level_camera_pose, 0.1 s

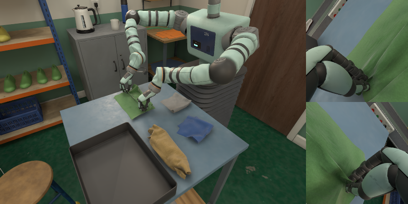R -162 563 850, 0 100 0, -81 0 -58, 0, tips 12 31 105, 17 43 105, 2 42 105. L -50 562 687, 0 100 0, 89 0 46, 0, tips 13 -30 105, 18 -41 105, 5 -42 105. Base. Camera 576, -1 60 80, 100 1 0
R460641463500600500419500442000t500500500i500500500m500500500 L487641422500600500589500546000t500500500i500500500m500500500 B500500500

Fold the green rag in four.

R459641463500600500419500442001t504528487i499482491m502491495 Lt503470485i497518490m499510494
